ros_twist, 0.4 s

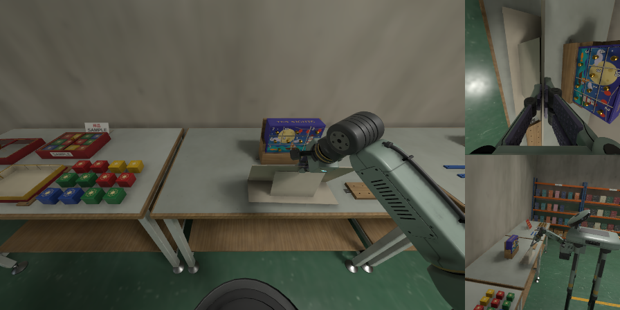R 669 -147 186, 50 8 -87, 85 14 50, 3. Base. Head 11 39. Camera 240 17 559, 76 15 -63, 20 -98 0

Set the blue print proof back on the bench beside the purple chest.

twist: {linear: {x: -0.002, y: -0.001, z: -0.022}, angular: {x: 0.00, y: 0.01, z: 0.00}}
gripper: {position: 0.000}
cmd_vel: {linear: {x: 0.000, y: 0.000}, angular: {z: 0.000}}
head: {pan: 0.00, tilt: 0.00}
